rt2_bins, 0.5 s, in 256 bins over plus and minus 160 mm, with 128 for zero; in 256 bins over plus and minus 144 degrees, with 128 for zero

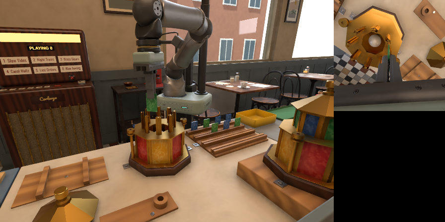R 628 204 245, 0 0 -100, 99 15 0, 2. Base. Camera 1059 485 362, -84 -45 -32, -46 89 -2

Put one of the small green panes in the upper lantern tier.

0 129 128 121 128 128 128 255 128 128 128
